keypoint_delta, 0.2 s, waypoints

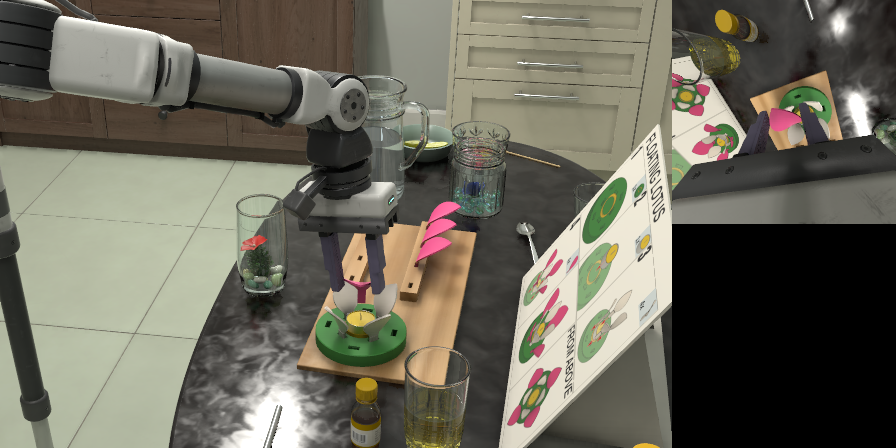R 27 606 965, 13 98 -11, -91 17 37, 42. Camera 742, 0 48 88, 100 0 0

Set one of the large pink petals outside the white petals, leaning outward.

R489527487485501486504499504
